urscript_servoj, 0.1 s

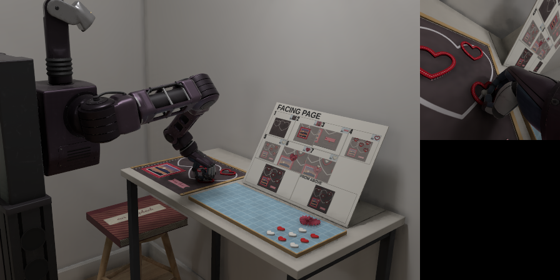R joints 100 8 -132 95 68 -76 141, 520 -57 1, 2 -2 -100, 69 -73 2, 0, tips 14 28 90, 16 43 90, 5 37 62, -8 34 55, -18 33 50. Torso joints 596. Base. Camera -481 -1122 564, 67 69 -27, 72 -69 1
servoj([1.7523, 0.1375, -2.3075, 1.6538, 1.1941, -1.3298, 2.4629])
rq_move(255)
set_thumb([0.014, 0.028, 0.090])
set_index([0.016, 0.043, 0.090])
set_middle([0.005, 0.037, 0.062])
set_ring([-0.008, 0.034, 0.055])
set_little([-0.018, 0.033, 0.050])
set_torso([0.596])
set_base([0.000, 0.000, 0.0000])

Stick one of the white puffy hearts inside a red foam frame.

servoj([1.7433, 0.1358, -2.3105, 1.6458, 1.1914, -1.3254, 2.4618])
set_thumb([0.015, 0.032, 0.088])
set_index([0.016, 0.042, 0.090])
set_ring([-0.008, 0.034, 0.054])
set_base([0.000, 0.000, -0.0001])
